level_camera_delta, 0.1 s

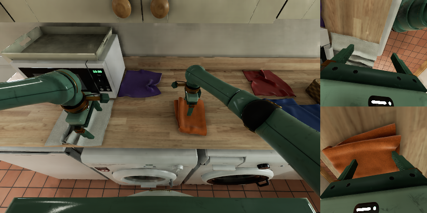R 152 567 454, 1 100 -2, 1 2 100, 100. L -254 443 273, 1 99 11, -1 11 -99, 108. Base. Head 0 52. Camera 1528, 0 78 62, 100 0 0

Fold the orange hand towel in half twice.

R491511498500500500500 L500500500 B500500500
